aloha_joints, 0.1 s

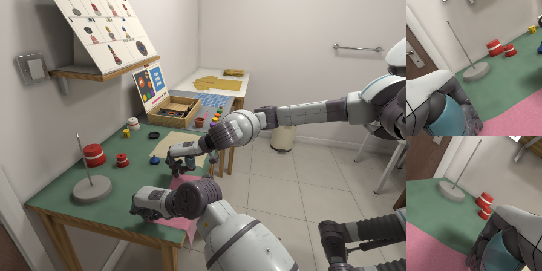R joints 102 21 -71 100 20 -84 68, 856 70 817, 27 0 -96, 96 1 27, 0, tips 29 54 100, 28 48 148, 8 55 93. L joints 79 52 -39 105 40 -60 38, 861 289 816, 27 -11 -96, -96 6 -27, 0, tips 30 -54 100, 28 -50 149, 8 -54 93. Torso joints 284. Base. Camera 611 691 1359, 19 -85 -49, -97 -24 3
[1.383, 0.903, -0.676, 1.833, 0.701, -1.046, 0.663, 0.00, 0.030, -0.054, 0.100, 0.028, -0.050, 0.149, 0.008, -0.054, 0.093, 1.775, 0.372, -1.234, 1.737, 0.343, -1.461, 1.194, 0.00, 0.029, 0.054, 0.100, 0.028, 0.048, 0.148, 0.008, 0.055, 0.093, 0.284, 0.000, 0.000, 0.000]

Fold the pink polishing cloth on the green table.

[1.411, 0.861, -0.686, 1.766, 0.696, -1.033, 0.629, 0.00, 0.030, -0.055, 0.100, 0.027, -0.051, 0.150, 0.008, -0.054, 0.093, 1.779, 0.355, -1.227, 1.675, 0.342, -1.421, 1.171, 0.00, 0.030, 0.054, 0.101, 0.028, 0.050, 0.149, 0.008, 0.055, 0.093, 0.284, 0.000, 0.000, 0.000]
